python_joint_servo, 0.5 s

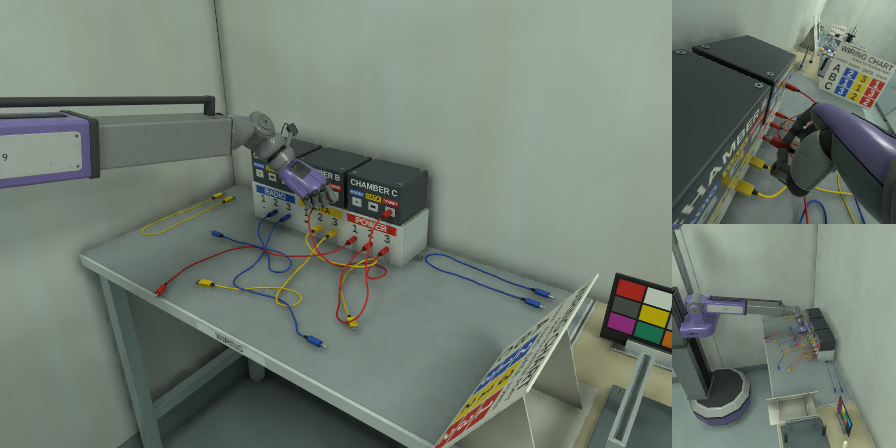R joints -6 79 266 -42 -65 111, 872 -20 883, 34 3 -94, 10 -99 0, 0, tips 19 36 104, 19 60 104, 7 32 72, -8 29 65, -17 31 57. Torso joints 714. Base. Camera 95 -850 1423, 62 63 -46, 70 -71 -2
arm.servo_j([-0.112, 1.372, 0.266, -0.727, -1.143, 1.933])
arm.gripper.move(0.000)
arm.move_thumb(0.019, 0.036, 0.104)
arm.move_index(0.019, 0.060, 0.104)
arm.move_middle(0.007, 0.032, 0.072)
arm.move_ring(-0.008, 0.029, 0.065)
arm.move_little(-0.017, 0.031, 0.057)
torso.move(0.714)
base.move(0.000, 0.000, 0.000)

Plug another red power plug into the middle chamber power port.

arm.servo_j([-0.105, 1.378, 0.271, -0.706, -1.141, 1.862])
arm.move_thumb(0.019, 0.037, 0.103)
arm.move_index(0.019, 0.056, 0.102)
arm.move_middle(0.007, 0.033, 0.073)
arm.move_ring(-0.009, 0.030, 0.064)
arm.move_little(-0.016, 0.031, 0.060)
